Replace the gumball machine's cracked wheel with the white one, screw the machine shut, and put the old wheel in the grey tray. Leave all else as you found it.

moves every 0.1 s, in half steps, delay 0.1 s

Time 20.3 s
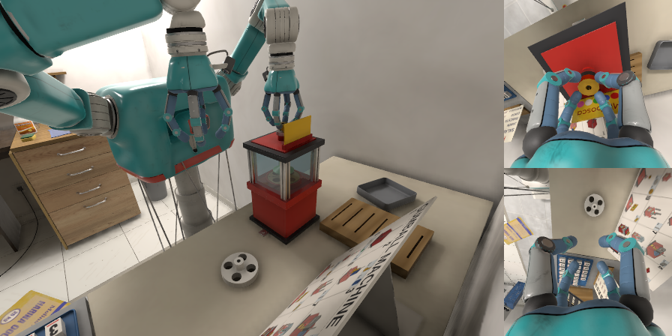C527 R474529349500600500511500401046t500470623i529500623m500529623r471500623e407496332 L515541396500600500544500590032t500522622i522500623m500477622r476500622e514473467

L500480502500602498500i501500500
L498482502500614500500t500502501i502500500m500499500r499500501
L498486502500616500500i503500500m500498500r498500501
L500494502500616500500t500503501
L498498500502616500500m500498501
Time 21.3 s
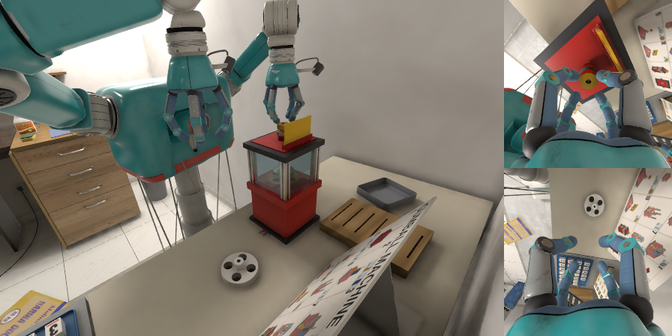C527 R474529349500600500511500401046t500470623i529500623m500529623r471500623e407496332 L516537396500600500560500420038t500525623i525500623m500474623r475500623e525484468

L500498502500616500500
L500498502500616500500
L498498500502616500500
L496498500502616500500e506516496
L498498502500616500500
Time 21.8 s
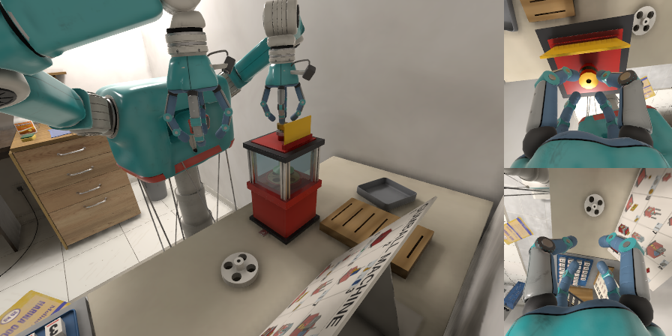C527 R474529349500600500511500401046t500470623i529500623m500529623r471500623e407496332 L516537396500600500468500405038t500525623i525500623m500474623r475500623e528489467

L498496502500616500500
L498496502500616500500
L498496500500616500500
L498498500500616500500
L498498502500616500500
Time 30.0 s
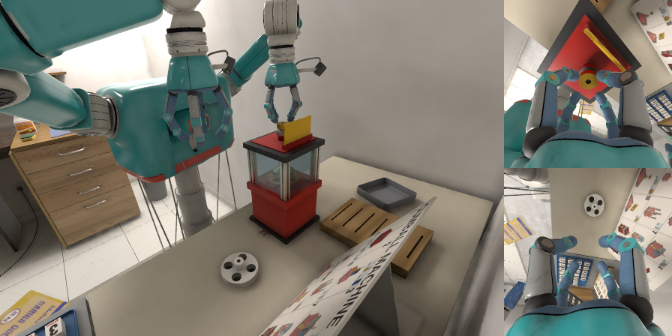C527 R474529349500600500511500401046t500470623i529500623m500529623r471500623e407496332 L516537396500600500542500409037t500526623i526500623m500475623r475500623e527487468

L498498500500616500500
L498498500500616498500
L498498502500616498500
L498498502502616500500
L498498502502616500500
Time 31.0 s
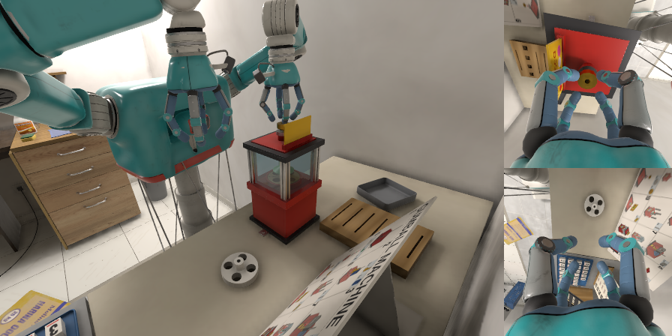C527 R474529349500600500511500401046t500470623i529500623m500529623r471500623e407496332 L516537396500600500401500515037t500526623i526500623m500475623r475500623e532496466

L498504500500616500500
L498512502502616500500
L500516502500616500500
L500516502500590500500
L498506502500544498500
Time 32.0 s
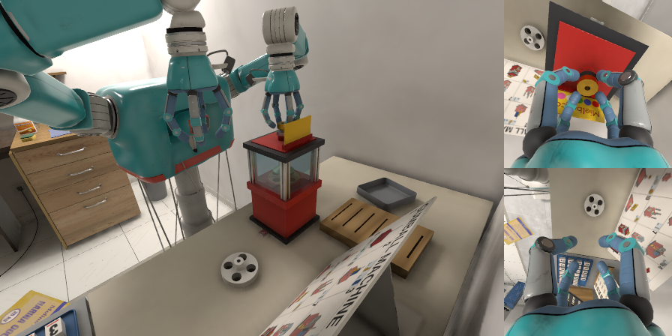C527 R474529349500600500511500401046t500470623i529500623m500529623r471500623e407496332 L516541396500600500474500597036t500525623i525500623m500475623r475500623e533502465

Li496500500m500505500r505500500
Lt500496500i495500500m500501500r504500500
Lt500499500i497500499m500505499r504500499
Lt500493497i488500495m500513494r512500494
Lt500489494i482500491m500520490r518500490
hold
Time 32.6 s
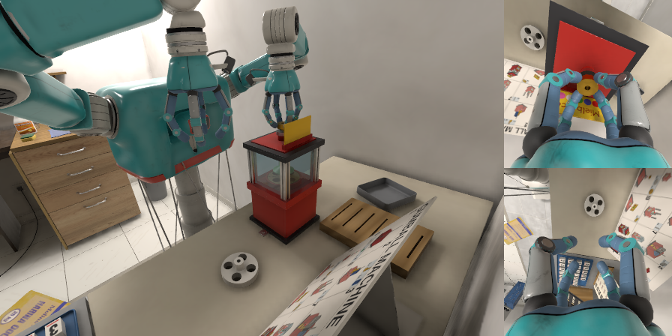C527 R474529349500600500511500401046t500470623i529500623m500529623r471500623e407496332 L516541396500600500474500597027t500520622i521500623m500479623r480500623e533502465

L498496502500476500500m500518491r516500492
L498496502500430500500t500491496i484500492
L498496502500396500500e496482504
L498496502498386500500
L498496502498384500500
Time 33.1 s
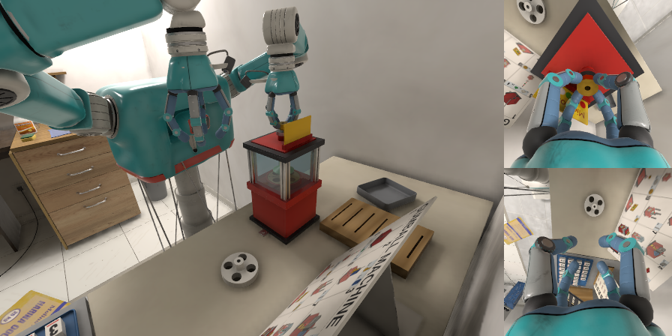C527 R474529349500600500511500401046t500470623i529500623m500529623r471500623e407496332 L516541396500600500421500561026t500520622i520500622m500480623r481500622e533500465

L498496502500382500500
L498496502500382500500t500490496i483500492m500518491r517500492
L498496502498384500500t500491496i484500493m500517492r516500493
L498496502498384500500e492478507
L498496502500384500500
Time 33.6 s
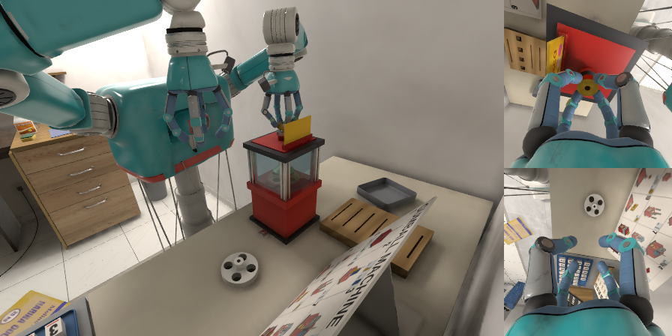C527 R474529349500600500511500401046t500470623i529500623m500529623r471500623e407496332 L516541396500600500409500459026t500520622i520500622m500480622r481500622e531495467

L498496502500384500500t500490495i483500491m500518491r517500491
L498496502500384500500i484500492m500517492r516500492
L498496502498384500500
L498494502500384498500i483500491m500518491r517500491
L498494502500384500500
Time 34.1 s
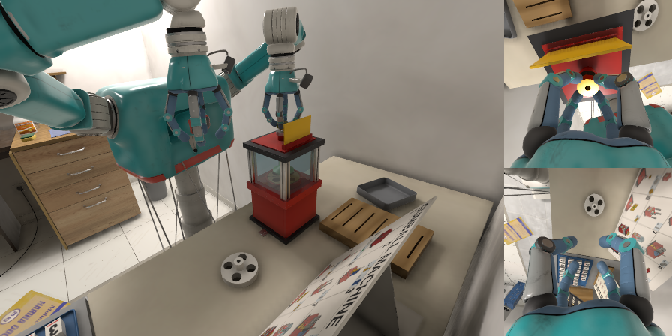C527 R474529349500600500511500401046t500470623i529500623m500529623r471500623e407496332 L516541396500600500493500400026t500520622i520500622m500480622r481500622e529490467

L498496502500384500500t500489495i482500491m500519491r518500491e486474505
L498494504498384500500
L498494502500384498500
L498496502500384500500t500487493i480500489m500521488r521500489
L498494502500384500500t500485492i477500487m500524486r523500487
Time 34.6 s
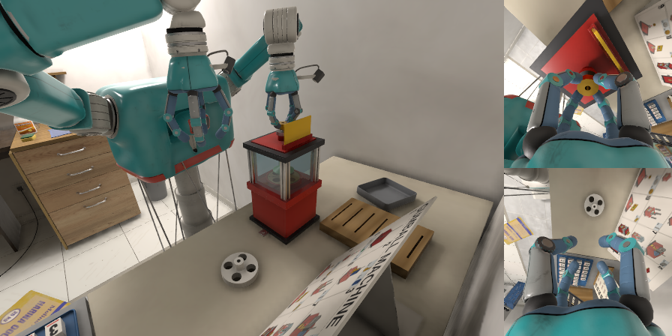C527 R474529349500600500511500401046t500470623i529500623m500529623r471500623e407496332 L516541396500600500584500446026t500520622i520500622m500480623r481500622e525484468

L498494504500384500500
L498494502500384500500m500523487
L498494502500384500500e474472502
L496494502500384498500
L496494502500384498500
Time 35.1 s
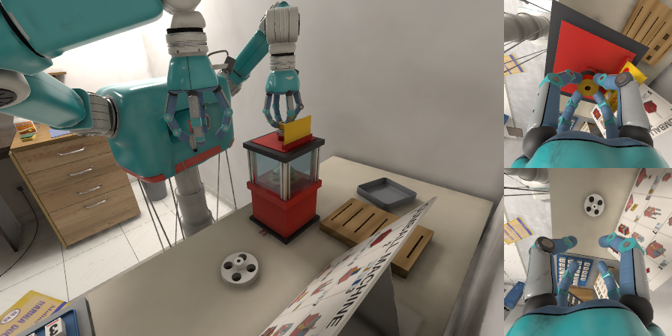C527 R474529349500600500511500401046t500470623i529500623m500529623r471500623e407496332 L516541396499600500592500539025t500519622i520500622m500480622r481500622e521479468

L496494502500384500500
L496494502498410500500
L496494502500456500500
L498494502500488500500
hold
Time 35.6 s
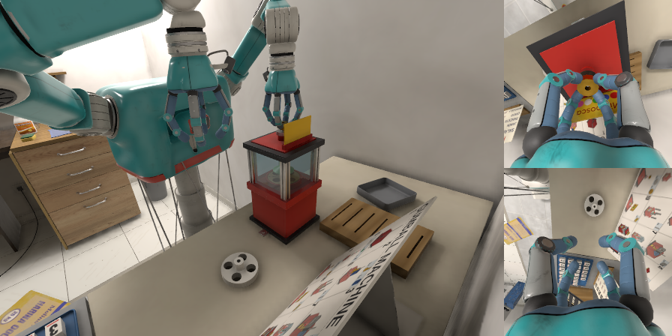C527 R474529349500600500511500401046t500470623i529500623m500529623r471500623e407496332 L516541396500600500542500591025t500519622i520500622m500480622r481500622e516474468

hold
Lt500491496i485501493m500516492r516501492
Lt500493497i488501495m500513495r512501495
Lt500498499i496500498m500505498r504500498
Lt500501500i501500500m500499500r499500500
Lt500502500i502500500m500498500r498500500
Lt500502500i502500500m500498500r498500500
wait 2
Lm500499500r499500500
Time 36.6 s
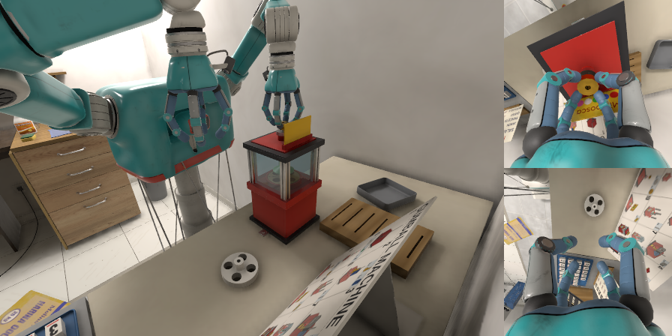C527 R474529349500600500511500401046t500470623i529500623m500529623r471500623e407496332 L516540396500600500542500591032t500523622i523500623m500477623r478500623e516474468

L498496502500508500500t500501500i502500500m500498500r498500500
L498488502500548500500t500502501r497500500
L498480502500590500500m500498500
L500480502500610500500t500502501i502500500
L500484502500614500500
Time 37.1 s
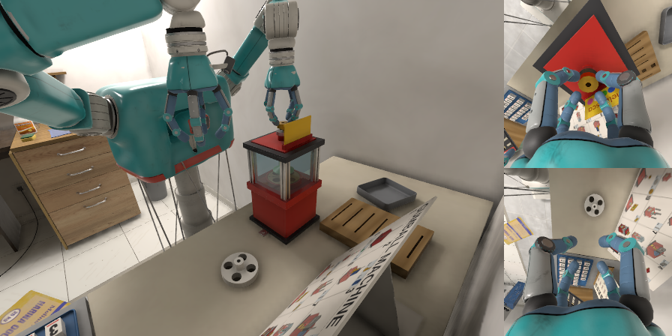C527 R474529349500600500511500401046t500470623i529500623m500529623r471500623e407496332 L516538396500600500584500555036t500525623i525500623m500475623r475500623e519477468

L498490500500616500500t500501500m500499500
L498496500500616500500
L498498502500616498500
L498498502500616498500
L498498502500616500500
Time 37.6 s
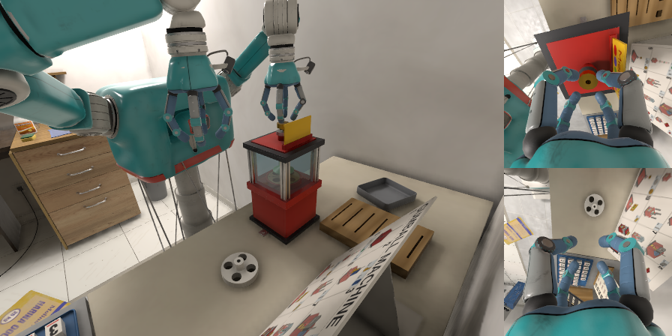C527 R474529349500600500511500401046t500470623i529500623m500529623r471500623e407496332 L516537396500600500593500462038t500525623i526500623m500474623r475500623e524482468

L500498502502616500500e512518497
L500496500500616500500
L498496500500616500500
L496498502500616500500
L498498502500616498500
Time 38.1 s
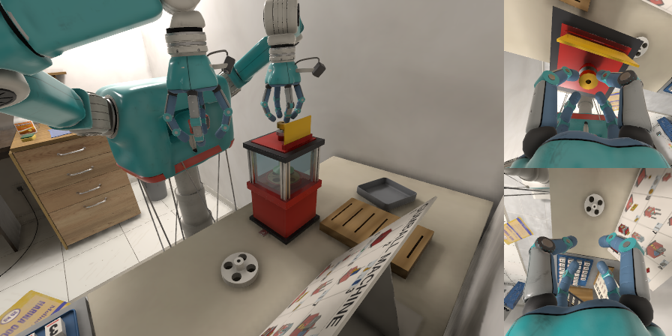C527 R474529349500600500511500401046t500470623i529500623m500529623r471500623e407496332 L516537396500600500511500401038t500525623i526500623m500474623r475500623e527487468

L498498502500616498500
L498496500500616500500
L498498500502616500500
L498498502502616500500
L498498502500616500500e506512500
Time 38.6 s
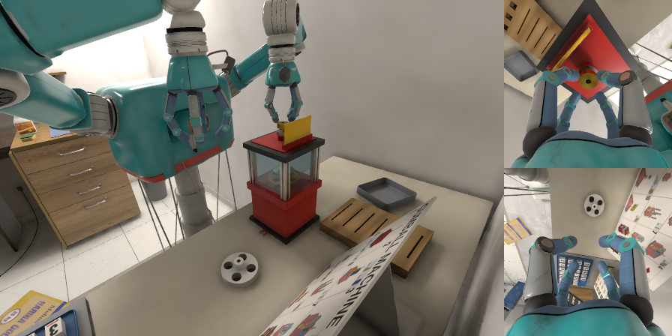C527 R474529349500600500511500401046t500470623i529500623m500529623r471500623e407496332 L516537396500600500418500443038t500525623i526500623m500474623r475500623e530493466

L498496502500616500500
L498496502500616500500
L498498500500616500500
L498504500500616500500
L498510502502616500500
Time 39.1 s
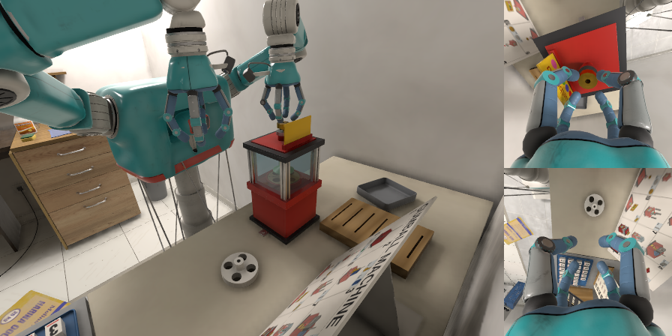C527 R474529349500600500511500401046t500470623i529500623m500529623r471500623e407496332 L516537396500600500416500555038t500525623i526500623m500474623r475500623e532498465

L498514502502616500500
L498516500500608500500
L498512500500568500500
hold
L498498502500504500500
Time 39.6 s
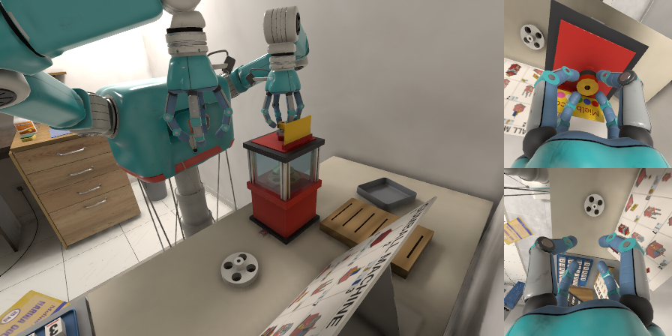C527 R474529349500600500511500401046t500470623i529500623m500529623r471500623e407496332 L516541396500600500474500597038t500525623i526500623m500474623r475500623e533503464

hold
L498496502
Lt500496500i497500500m500504500r503500500
Lt500495500m500505500r504500500
Li496500500m500505500
Lt500496500i496500500m500505500r504500500
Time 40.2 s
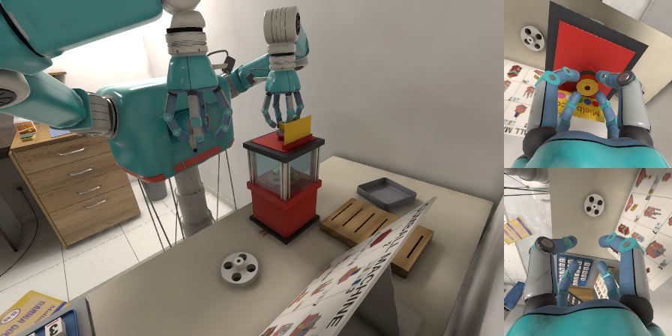C527 R474529349500600500511500401046t500470623i529500623m500529623r471500623e407496332 L516541396500600500474500597033t500523623i524500623m500477623r476500623e534503464

Lr504500500
Lt500499500i501500500m500502499r501500500
Lt500493497i491500496m500511495r509500496
Lt500487493i482500491m500520489r518500491
L498498502500492500500m500519490r517500491
L498496502500452498500t500488494i484500493r515500493
L498496502498410498500
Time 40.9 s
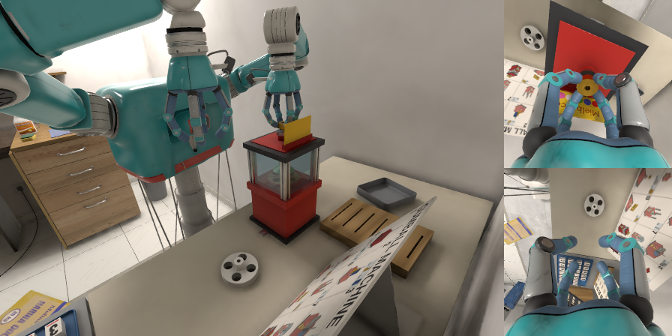C527 R474529349500600500511500401046t500470623i529500623m500529623r471500623e407496332 L516541396500600500468500595026t500519622i520500622m500480623r481500622e533503465

L498496502498390500500e496480506
L498496502498386500500
L498496500500384500500
L500496500500382500500
L500496502498384500500
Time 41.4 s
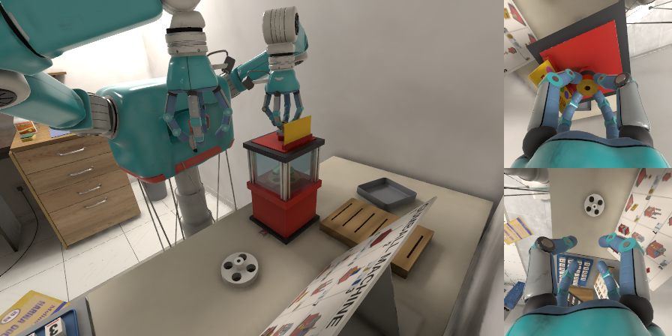C527 R474529349500600500511500401046t500470623i529500623m500529623r471500623e407496332 L516541396500600500406500533026t500519622i520500622m500480623r481500622e532499466

L500496502498384500500t500488494i484500492m500519491r516500492
L500496502500384500500t500486493i481500490m500521489r519500490
L500496502500384500500t500487494i483500492m500519491r516500492
L500496502500384500500t500486493i481500491m500521489r518500490e490476505
L500496502500384498500t500484491i479500489m500523487r521500488
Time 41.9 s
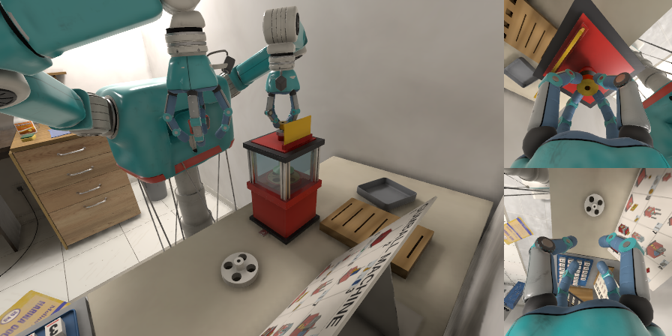C527 R474529349500600500511500401046t500470623i529500623m500529623r471500623e407496332 L516541396500600500426500433025t500519622i520500622m500480622r481500622e531495466

L500496502500384498500t500486493i481500491m500521489r519500490
L500496502498384500500t500484492i479500489m500523488r521500489
L500494504498384500500t500483491i478500488m500524486r522500488
L500494504500384500500
L498494502500384500500
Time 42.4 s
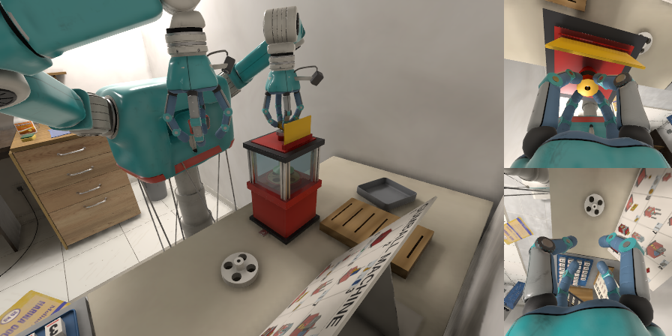C527 R474529349500600500511500401046t500470623i529500623m500529623r471500623e407496332 L516540396500600500534500406025t500519622i520500622m500480622r481500622e528488468

L498494502500384500500
L498494502500384500500e482472501
L498496502500384500500
L498494502500384500500
L498496502500394500500
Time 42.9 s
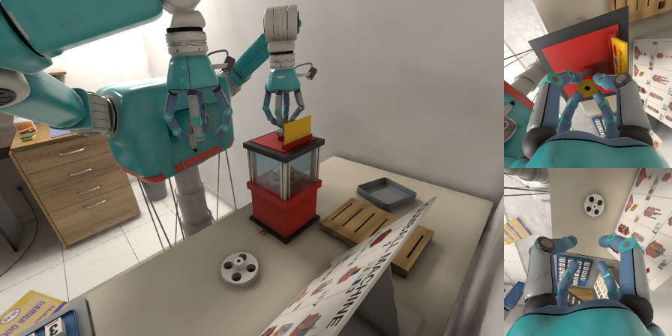C527 R474529349500600500511500401046t500470623i529500623m500529623r471500623e407496332 L516540396500600500599500485025t500519622i520500622m500480622r481500622e524482468

L498496502500432500500
L498496502
Lt500486493i482500491m500521490r518500491
Lt500488494i485500493m500517492r515500493
R500496506 L498494502
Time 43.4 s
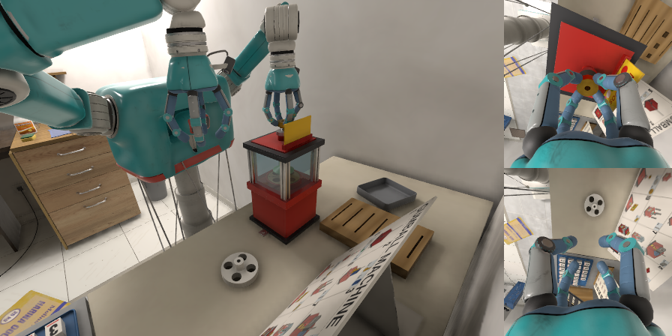C527 R474529349500600500511500401046t500470623i529500623m500529623r471500623e407496332 L516540396500600500597500526025t500519622i520500622m500480622r481500622e522480468

R515498521 L498480502
R535498542 L500462504
R556498567 L515446515500502500500
R570500584 L536444530500504500500
R576500591 L563464550500508500500i484500492m500519491r516500492
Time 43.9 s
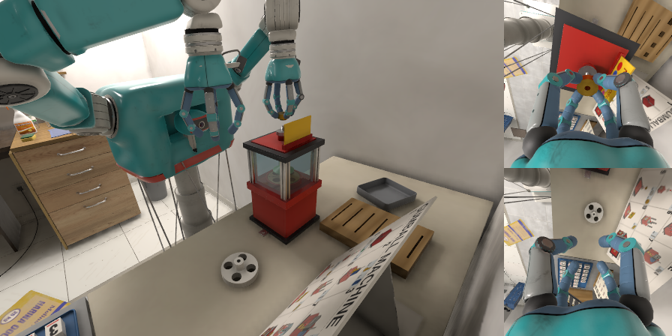C527 R483529359499600500511500401046t500470623i529500623m500529623r471500623e420495337 L518532398500600500597500525025t500519622i520500622m500480623r481500622e523478471

R578500591 L584490567500514500500t500486493i481500491m500521489r518500491
R578500591 L593514574500516500500t500484492i479500489m500524487r521500489
R578502591 L593530572500514500500t500483491i478500488m500525486r522500488
R574500589e573492581 L584548565500514500500e540524560
R570500584500502498500 L576564559500516498500
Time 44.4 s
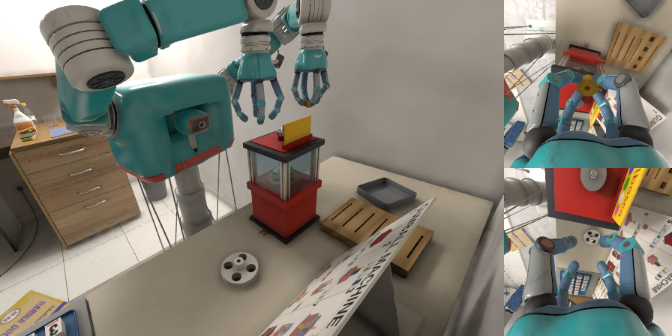C527 R504530383499600500511501401046t500470623i529500623m500529623r471500623e443493356 L541534415499600500599501513025t500519622i520500622m500480623r481500622e535481489

R554498565 L568578554500516498500
R535498544 L561586550500514500500
R515498521 L557592544502514500500t500488495i485500493m500517492r514500493
L555592545502514500500
L557592544500514500500
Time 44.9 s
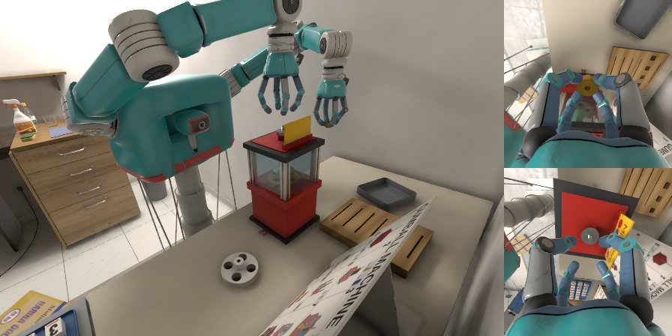C527 R515530396500600500510500401046t500470623i529500623m500529623r471500623e451493367 L559557428500600500600500499025t500519623i520500622m500480623r481500622e544493499

L557590546498514498500t500488494
L559590546500514498500
L557590544500514500500
L557592544500514500500
L557590546500514500500e513548509
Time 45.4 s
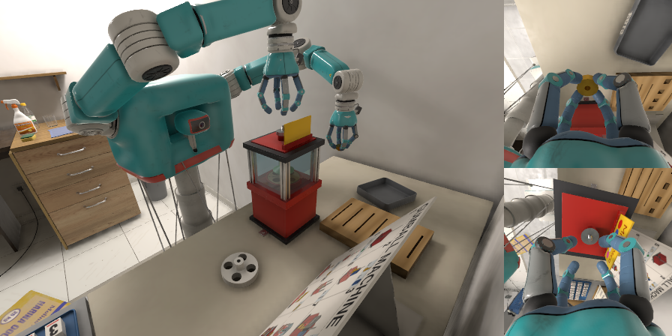C527 R515530396500600501511501401046t500470623i529500623m500529623r471500623e451493367 L574580439500600500599500487025t500519623i520500622m500480623r481500622e549505504

L557590544500512500500t500487493i484500492m501519490r516500492
L553586541500512498500t500485492i481500490m501521489r518500490
L538576532500510498500t500484491i479500489m501524487r521500489
L521562519t500483491i478500488m501525486r522500488
R498496502 L508552507t500486493i481500491m501521489r518500491
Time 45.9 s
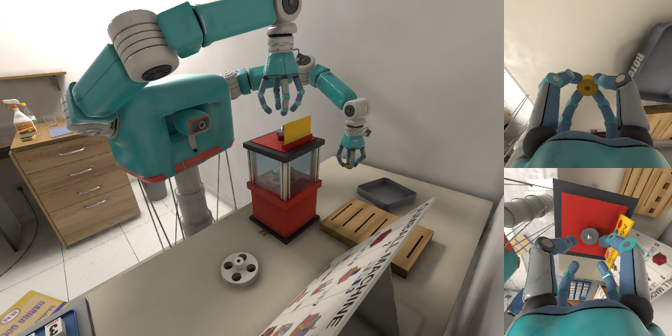C527 R515530396500600501511501401046t500470623i529500623m500529623r471500623e451493367 L588606451500600500597500475025t500519622i520500622m500480623r481500622e552521504

L502546504500502500500t500488494i484500493m501519491r515500493
L500532502t500486493i481500491m501521489r518500491
L498518500t500484491i479500488m501524487r520500489
Lt500483491i477500488m501525486r521500488
hold
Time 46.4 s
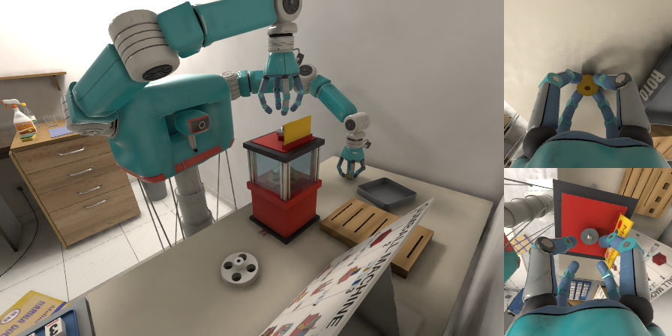C527 R515530396500600501511501401046t500470623i529500623m500529623r471500623e451493367 L589616451500600500597500474025t500519622i520500622m500480623r481500622e552527503

L498500502i478500488m501525486
hold
R498500500 Lt500487494i483500492m500519491r516500492
R502514500 Lt500496498i494500498m500507498r506500498
R504528500 Lt500501500i501500500m500499500r499500500
R502538500498498500500 Lt500502500i502500500m500498500r498500500
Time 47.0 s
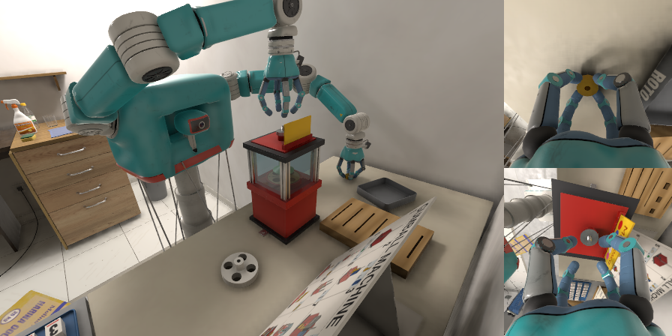C527 R515533396500600501510501401046t500470623i529500623m500529623r471500623e451494367 L589616451500600500597500474026t500520623i520500622m500480623r481500622e552527503

R500542502 Lt500503500i503500500m500497500r497500500
R498546502500500500500 Lt500504500i504500500m500496500r496500500
R498544502 Lt500507500i507500500m500493500r493500500
R498538500 Li505500501r494500501
R498530502 L498492500m500496500
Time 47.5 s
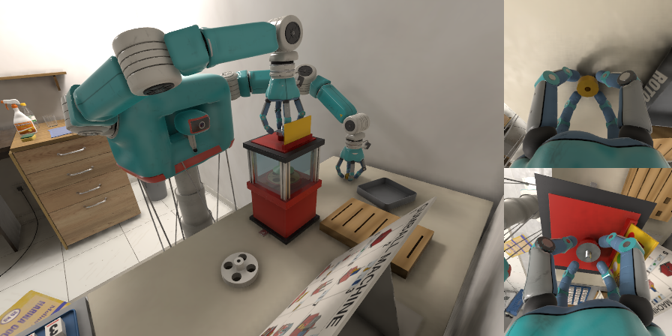C527 R516545396500600500511500401046t500470623i529500623m500529623r471500623e452500364 L589617451500600500597501474038t500526623i526500622m500474623r475500622e552527503

R498518502 L498478500
L498458500
L498436502r499500500
L500422502
L498426502
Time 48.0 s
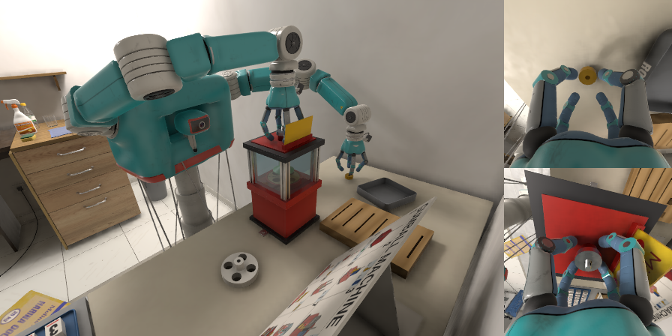C527 R516548396500600500511500401046t500470623i529500623m500529623r471500623e452502363 L589604451500600500597500474043t500528623i528500623m500471623r472500623e552520506

L498442500
L498466500
L498486500
hold
hold
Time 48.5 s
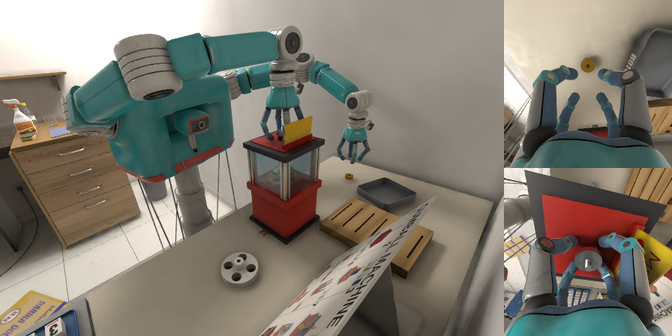C527 R516548396500600500511500401046t500470623i529500623m500529623r471500623e452502363 L589597451500600500597500474043t500528623i528500623m500471623r471500623e552516507

hold
hold
L498498500
hold
L500498500
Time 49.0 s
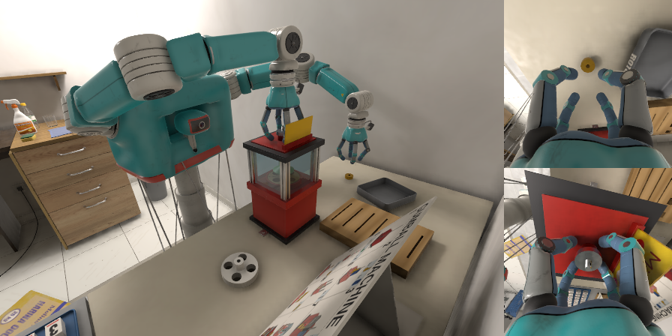C527 R516548396500600500511500401046t500470623i529500623m500529623r471500623e452502363 L589597451500600500597500474043t500528623i528500623m500471623r471500623e551516507

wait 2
Lt500501500i501500500m500499500r499500500
Lt500513503i512500503m500488503r488500503
Lt500539501i539500501m500461501r461500501
Lt500560490i561500489m500440489r440500489
Lt500561476i564500474m500436474r436500474
Lt500540476i545500472m500454472r454500472
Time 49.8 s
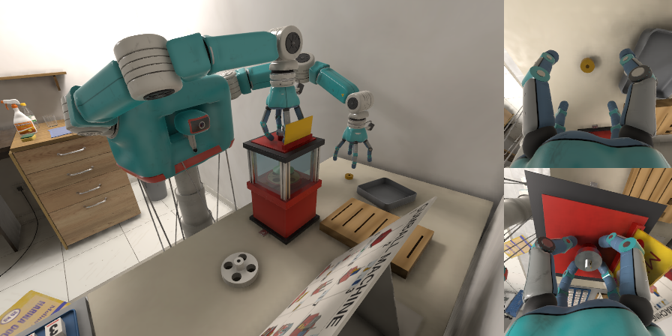C527 R516548396500600500511500401046t500470623i529500623m500529623r471500623e452502363 L589597451500600500597501474126t500575622i572500623m500429623r429500623e552516507

Lt500520482m500476480r476500480
Lt500508491
hold
Rt500504500i496500500m500496500r504500500 Lt500498502i501500499m500504504r504500504
Rt500511500i489500500m500489500r511500500 L494492498500502498500t500489510i492500507m500513511r513500511
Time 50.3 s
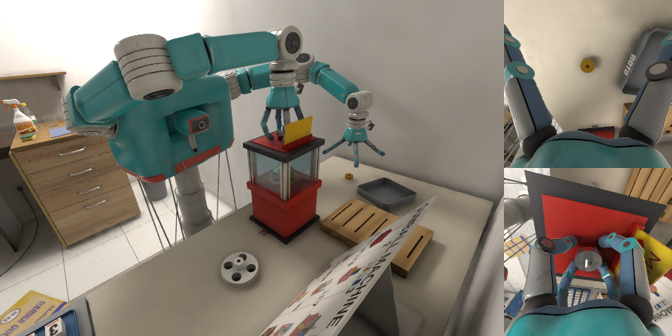C527 R516548396500600500511500401046t500470623i529500623m500529623r471500623e452502363 L589597451500600500597501474126t500605599i602500603m500396601r396500601e552516507

Rt500511500i488500500m500488500r512500500 L492488497500506498500t500489509i491500507m500511510r511500510
Rt500512500i488500500m500488500r512500500 L492486497498506500500i492500506m500506504r506500504
Rt500503499i495500498m500495498r505500498 L494486496498506500500i498500500m500500498r500500498
Rt500508496i488500494m500488494r512500494 L494486496500508500500t500503495i502500497r497500496
Rt500514492i479500488m500480488r519500488 L492486497500508500500t500502496i503500496m500486486r486500486
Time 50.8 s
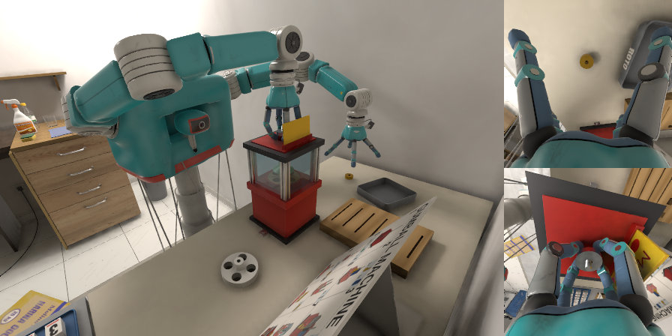C527 R516548396500600500511500401024t500481623i519500623m500518623r482500622e452502363 L588594450500600500595500469126t500593610i590500614m500409612r409500612e551514507

Rt500516491i476500486m500477487r522500487 L490486497500506500500t500499500i503500496
Rt500516491m500478487 L492486497500506500500t500497502i503500496
L492486497500508500500t500496503i510500491m500511509r510500508
L488480493500512500500t500498502i513500488m500504504r503500503
L471450480500530500500i503500497m500510508r510500508
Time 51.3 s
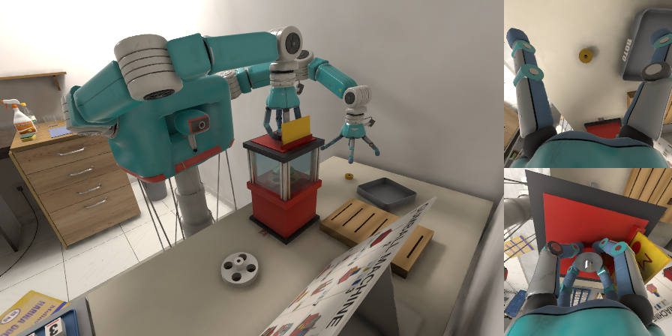C527 R516548396500600500511500401021t500483622i518500622m500517622r484500621e452502363 L586592449500600500593500463126t500590611i593500611m500401606r401500606e551513508

R498492500 L450418465500550500500i496500502m500503501r503500501
R496478500 L437400456500562500500i493500504m500501500r502500500e485448491
R498460500 L435398456500564500500i498500500m500498497e485448485
R498436500 L437398456500564500500i499500499m500497496r501500498
R494420498t500517490i475500484m500476485r523500486 L437400456500564500500t500495503i503500498m500492493r498500498
